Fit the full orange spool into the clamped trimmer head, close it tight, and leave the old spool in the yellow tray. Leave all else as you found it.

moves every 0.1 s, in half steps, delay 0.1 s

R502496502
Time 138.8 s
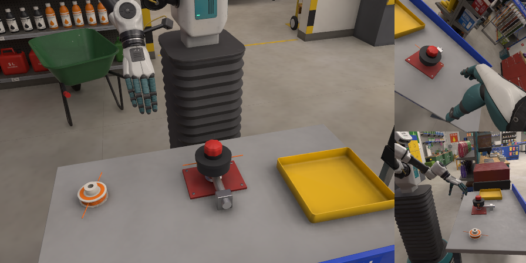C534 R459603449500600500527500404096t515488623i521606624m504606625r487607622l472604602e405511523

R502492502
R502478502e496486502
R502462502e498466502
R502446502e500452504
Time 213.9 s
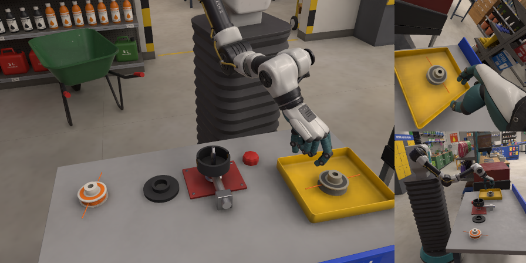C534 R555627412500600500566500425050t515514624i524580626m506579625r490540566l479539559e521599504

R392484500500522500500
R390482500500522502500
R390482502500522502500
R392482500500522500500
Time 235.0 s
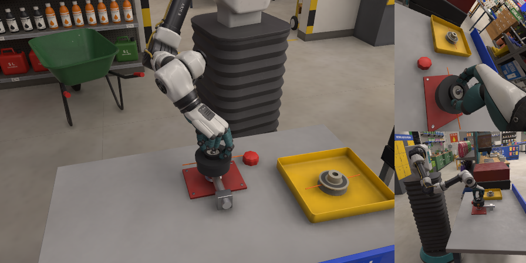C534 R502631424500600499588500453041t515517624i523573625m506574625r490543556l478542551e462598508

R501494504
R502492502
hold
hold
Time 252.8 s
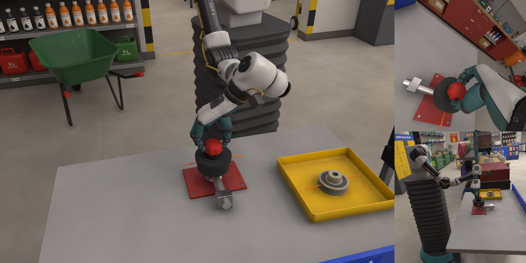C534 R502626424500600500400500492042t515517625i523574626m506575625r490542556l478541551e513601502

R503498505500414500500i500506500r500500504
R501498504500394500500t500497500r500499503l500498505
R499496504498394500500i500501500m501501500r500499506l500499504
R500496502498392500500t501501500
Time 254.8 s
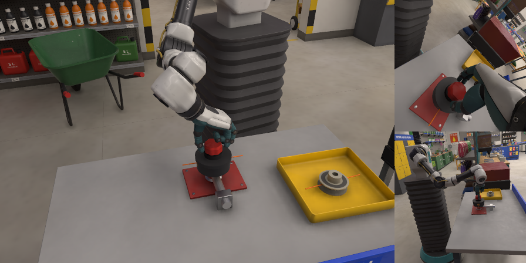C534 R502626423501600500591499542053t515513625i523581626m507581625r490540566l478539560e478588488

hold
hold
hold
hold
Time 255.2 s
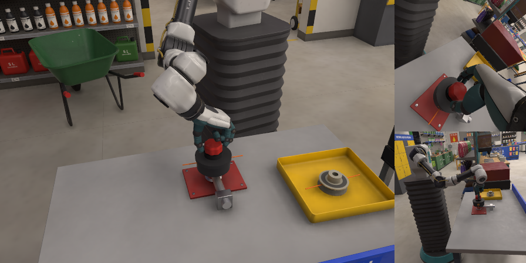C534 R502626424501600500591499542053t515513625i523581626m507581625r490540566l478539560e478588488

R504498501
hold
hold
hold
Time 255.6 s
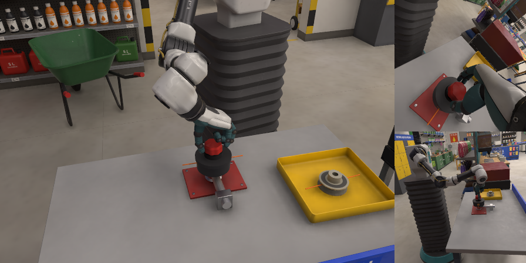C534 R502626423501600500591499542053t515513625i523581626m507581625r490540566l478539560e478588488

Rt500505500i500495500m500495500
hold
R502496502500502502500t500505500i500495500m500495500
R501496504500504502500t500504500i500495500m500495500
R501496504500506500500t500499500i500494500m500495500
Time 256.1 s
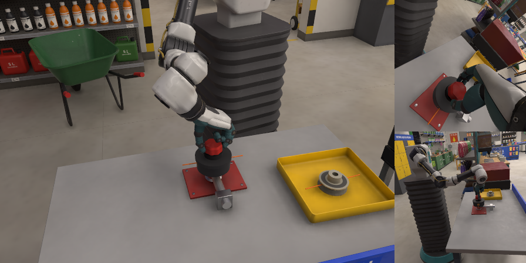C534 R502626423500600500591500541043t515517625i523575626m507575625r490540566l478539560e478588488

R501496504500510500500i500494500m500495500
R502498502500524500500t500502500i500498500m500499500
R500498502500540500500t501514498i500495499m500496499r500500499l501500499
R498498502500572500500t502525495i499491498m499491497r500500497l501500497
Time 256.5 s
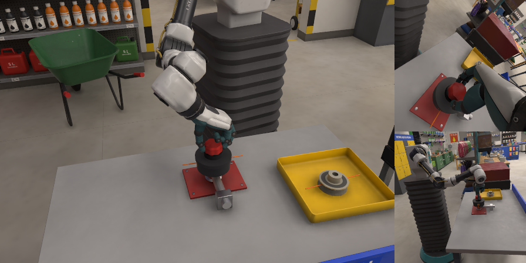C534 R502626424500600500597500525040t515517625i524573626m507572626r490540566l478539559e474590492

R500498502500598500500t503530492i498486496m499487495
R500496502498610500500i498485496r500500497l501500497
R502496502498608500500t503529492i498483496m500484495r500500497l501500498
R502496502500608500500l500500498
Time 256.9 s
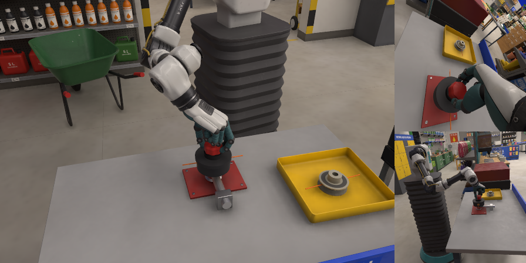C534 R502627424500600500589500455037t515520624i524572626m506572625r490540562l479539556e461596507

R502496502500608500500r500500497l500500498
R502496502500610500500
R502496502498608502500r500501497l500501498
R502496502500610502500
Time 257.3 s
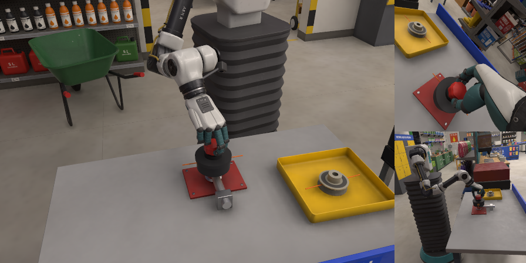C534 R502627423501600500533500406037t515520624i525572626m507572626r490540559l479540554e471606517

R502496502502610502500
R502496502502612502500r500501498l500501498
R502496502502614502500
R502496502502618502500
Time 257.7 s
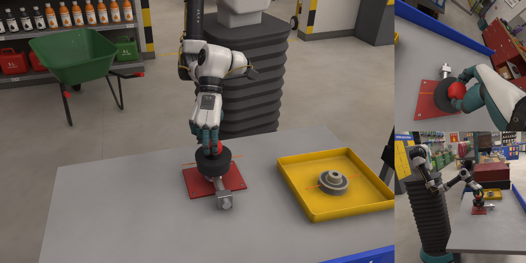C534 R502627423501600500457500410037t515519624i525571626m507571626r490541557l478541551e496611517

R504496503502620502500r499501499
R504496503502616502500
R504496503502616500500
R504496503502598500500
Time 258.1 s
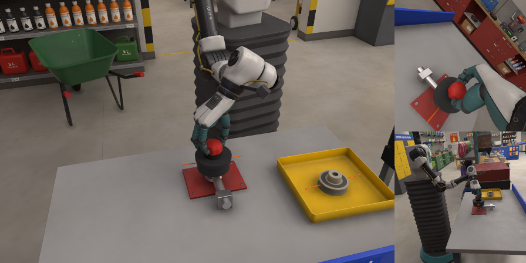C534 R502627423501600499404501472037t514519624i525571626m507571626r490542556l478541551e511604506

R504496503502554502500
hold
Rt506530491r500501500
hold
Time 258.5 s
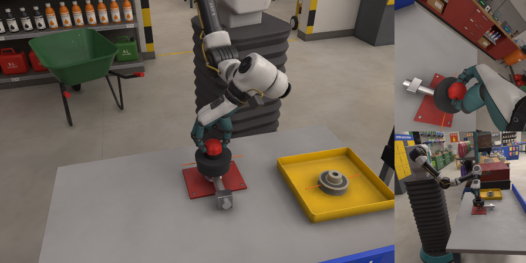C534 R502627423500600499400500495037t514519624i525571626m507571626r490542556l478541551e513600501

hold
hold
Rt502517497i498491498m499491497
R504496503500498500500t500501500i500499500m500499500
R502496502500494500500t500498500i500502500m500502500
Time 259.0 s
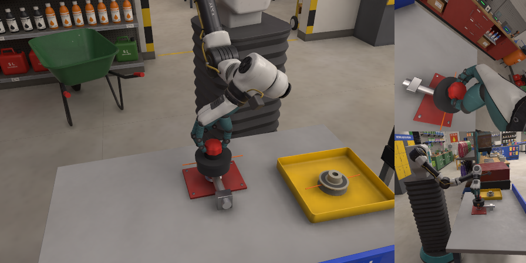C534 R502627424500600500400500495037t515519625i524572626m506572626r490543556l478541551e514600501

R502496502500484500500t500496500i500503500m501504500
R502496502500450500500t500492499i500509499m500508499r500499502l500499501
R502498502500414500500m500508499r500497503l500499503
R499498504500394500500t500497500i499505500m500505500r500498506
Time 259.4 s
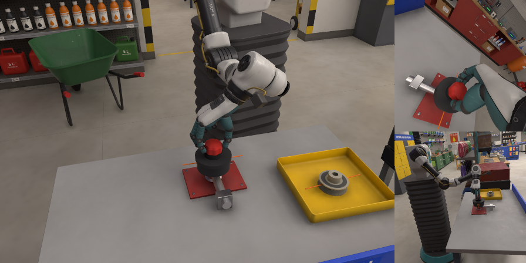C534 R502627423500600500404500471050t515513624i525578626m507578625r490542557l478541552e511605508

R499496504500392500500t500501500m500501500r500499504l501499505
R499496504500392500500i499499500r500500503
R502496502498390500500r500500502l500500503
R502496502498390500500r500500502l500500502
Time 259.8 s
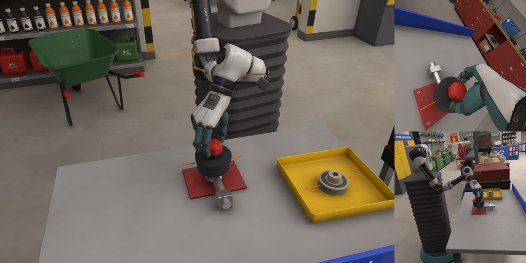C534 R502627424500600501451501413053t515512624i523581625m507581625r490540562l479539557e496611518

R502496502500392500500r500500502
R502498502500392500500r500500502l501500502
R502498500500392498500r500500502
R502496502500392498500
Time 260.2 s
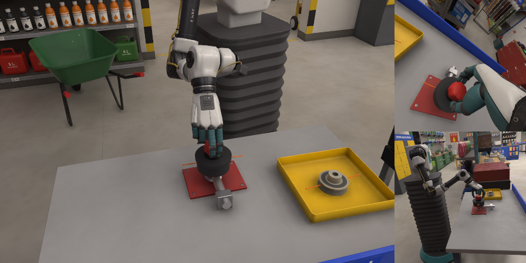C534 R502627424499600500527500404053t515513624i523580625m507581625r490540565l479540559e471606517

R500496502500392498500r500500501l500499501
R500496500500392498500
R500496500500392498500
R500496500502392500500
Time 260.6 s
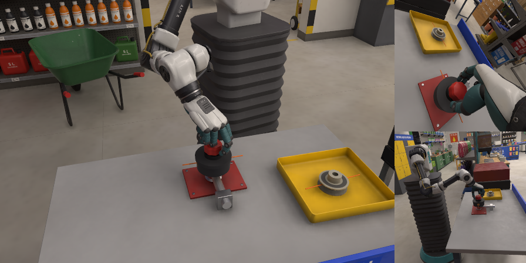C534 R502627424500600500586500449053t515513624i523580625m507581625r490540566l479539560e461596507

R500496500502392500500
R502496500500392498500
R504496503500398498500
R504494503500432500500
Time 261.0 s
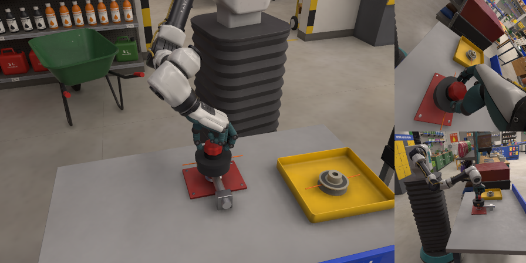C534 R502627423501600500597499523053t515513624i523580625m507581625r490540566l479539560e475589491

hold
R497496504500496502500
hold
hold
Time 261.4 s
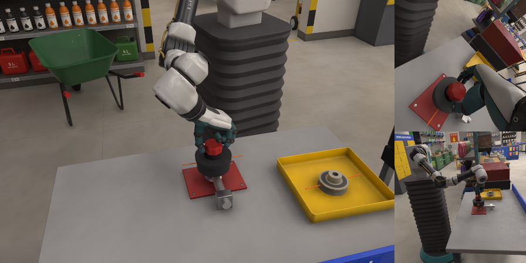C534 R502627423500600500591500542053t515513624i523580625m507581625r490540566l479539560e478588488

Rt500505500i500495500m500495500
hold
R502496502500502500500t500505500i500495500m500495500
R501496504500504500500t500504500i500495500m500495500
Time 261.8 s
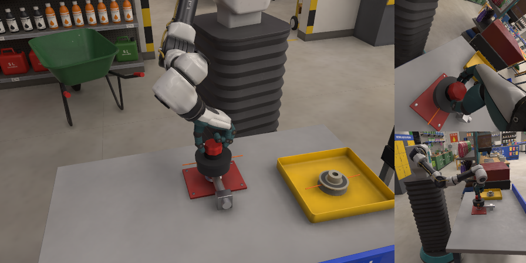C534 R502627423500600500591500542045t515516624i523576625m507577625r490540566l479539560e478588488

R501496504500506500500t500503500i500495500m500495500
R501496504500510500500t500499500i500495500m500495500
R499496504500524500500t501505499i500498499m500498499l500500499
R500498502500542500500t502517497i499494498m500494497r500500498l501501498
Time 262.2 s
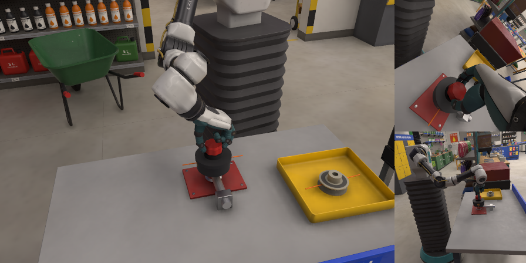C534 R502627423500600500593500536041t515517624i524572626m507573626r490540566l478539560e476589490

R498498502500572500500t503528493i499489497m499490496r500500497l501500497
R499496504500598500500t503528493i499487497m499488496l501501497
R501496504500610500500t503527493i498485497m499487496r500500497
R503496505500608500500m500486496r500500497l501500497
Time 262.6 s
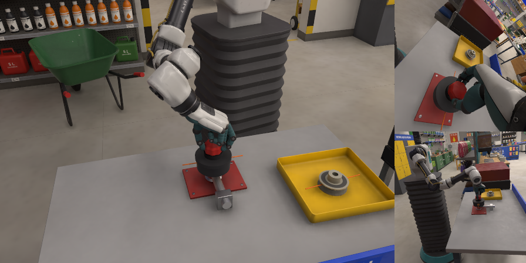C534 R502627423500600500598500482037t514521624i524573625m506573624r490540563l479539557e463594503

R504496503498606500500l500500498
R504498503498610500500r500500497l500500498
R504496503500612500500m500487496l500500498
R504496503500610500500
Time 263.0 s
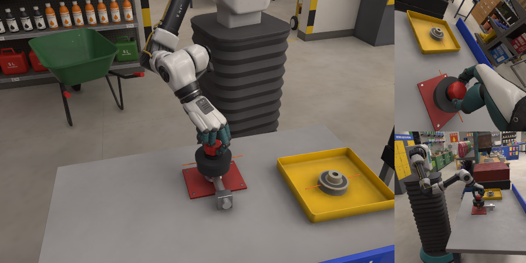C534 R502627423501600500559500419037t514521624i524572625m506572625r490540560l479540554e465603516

R504498503500610502500t505527493r500501498l500501498
R504498503500610502500
R504498501502612502500
R504498501502616502500t505527492r500501499l500501499
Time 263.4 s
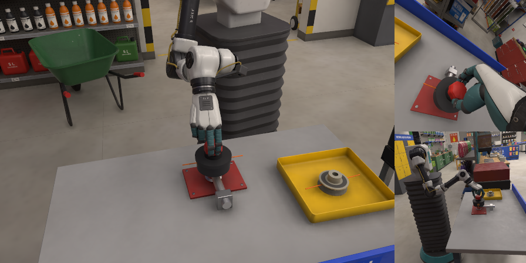C534 R502627424501600500485500401037t514521624i524572625m506572625r490541558l478541552e490611519

R504498501502616502500
R504498501502616502500
R504496501502618500500r499501499
R504496501502618500500
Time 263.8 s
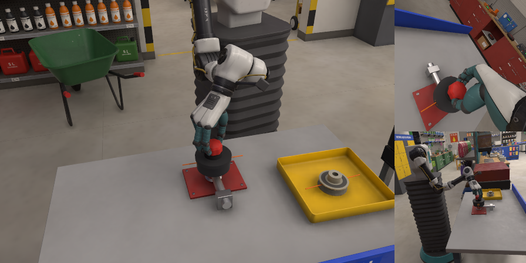C534 R502627424501600499418500443037t515520624i524572625m506572625r490542557l478541551e509606510

R504496501502598502500
R502496500502554502500
R502496500502518500500
hold
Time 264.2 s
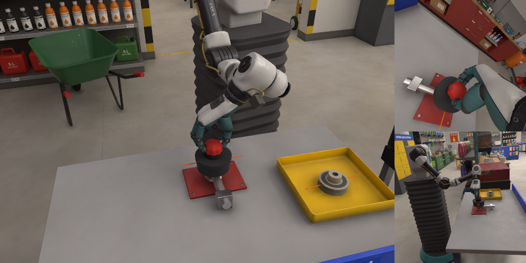C534 R502627424500600499400500495037t514520624i523572625m506572625r490542556l478541551e513600501

hold
Rt503516497i499492498m500493498
R502496500502496500500t500502500i500499500m500499500
R502496500500492500500t500498500i500502500m500502500
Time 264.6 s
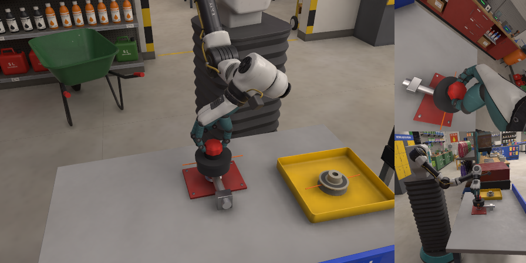C534 R502627424500600500400500495037t514520624i523572625m506572625r490542556l478541551e513600501

R504496501500484500500t500497500i500504500m500504500
R504496501502450500500t500494500i500508500m500508500r500499502l500500501
R504498503502414500500t501494500m500508500r500500504
R501498504500394500500t501496500i500504500r500499503l501498505
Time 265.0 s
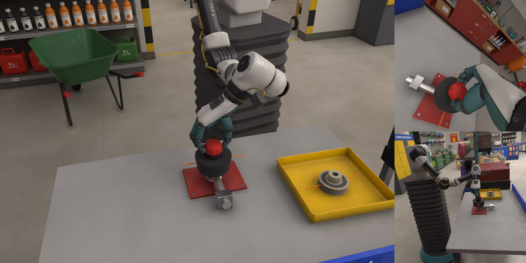C534 R502627423500600500404500471049t514515624i524578625m506578625r490542557l478541552e511605507

R501496506498392500500t501499500m500501500r500499506l500499503
R499494504498394500500l501497504
R502496502500392500500t500501500r500499505l501498503
R502496500500392500500r500500502l501499503
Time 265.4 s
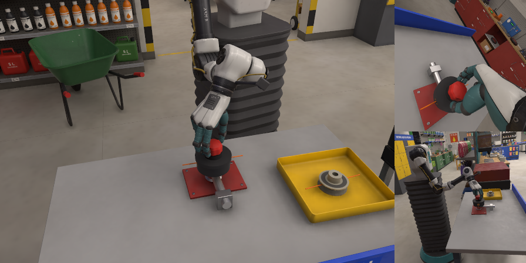C534 R502627424500600500451500413053t515512624i524580625m506581625r490540564l478539556e496611518

R502498500500392500500r500500502
R502498502500392500500
R502496502500390498500l500501501
R502496502500392498500
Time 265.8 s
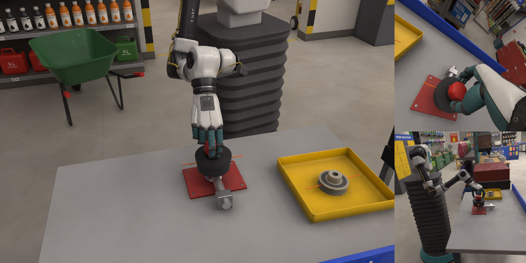C534 R502627424499600500526500404053t515513624i524580625m506581625r490540566l479539559e471606517

R500496502500392498500
R500498500500392498500
R500496500500392498500
R502496500502392498500
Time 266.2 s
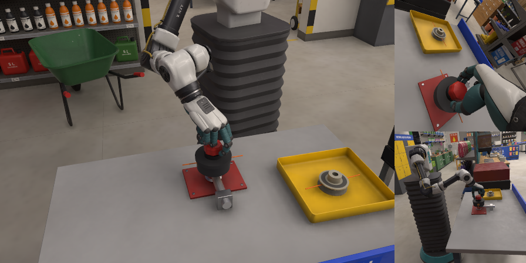C534 R502627424499600499586500449053t515513624i524580625m506581625r490540566l478539559e461596507

R502496500502392500500
R502496500500392500500
R502494502500398498500
R502494502502434500500
